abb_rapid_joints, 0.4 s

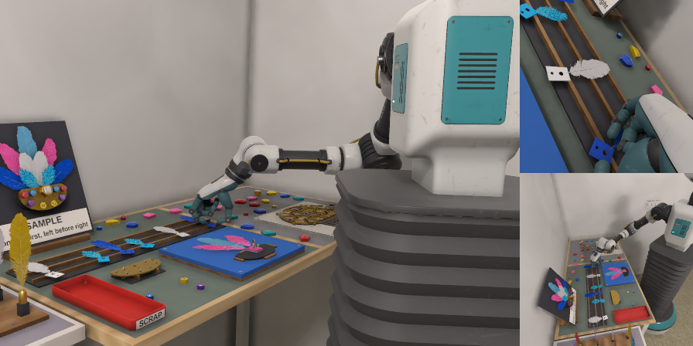R joints -7 47 104 38 -54 14, 430 -443 12, 0 0 -100, 100 -3 0, 16, tips 17 26 106, 17 69 108, 6 44 74, -10 41 66, -22 39 60. Torso joints 356. Base. Camera 280 866 391, 2 -98 -18, -100 -3 4
MoveAbsJ [-7.3,46.9,103.6,37.6,-54.3,14.1], vmax, fine, tool0;
g_MoveTo 15.6;
Set_thumb [17.2,25.5,106.2];
Set_index [17.4,68.5,107.8];
Set_middle [6.4,43.7,74.5];
Set_ring [-9.9,40.6,66.1];
Set_little [-21.7,39.3,59.6];
Set_torso [356.2];
Set_base [0.0,0.0,0.0];

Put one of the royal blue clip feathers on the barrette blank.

MoveAbsJ [-7.1,46.1,102.8,37.4,-53.9,13.3], vmax, fine, tool0;
g_MoveTo 15.4;
Set_thumb [17.1,25.2,106.1];
Set_index [17.4,68.4,107.8];
Set_middle [5.7,43.7,73.9];
Set_ring [-9.9,40.6,65.8];
Set_little [-21.5,39.1,59.7];
Set_base [0.1,0.0,0.0];
